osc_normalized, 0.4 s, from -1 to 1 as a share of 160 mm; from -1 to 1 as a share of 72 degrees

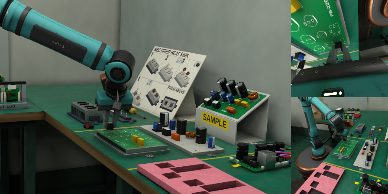R 479 -288 59, 20 38 -90, -89 45 -1, 19. Camera -610 -1416 442, 73 66 -18, 67 -74 4

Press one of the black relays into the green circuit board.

[-0.015, 0.042, -0.022, 0.001, 0.000, 0.051, 1.00]
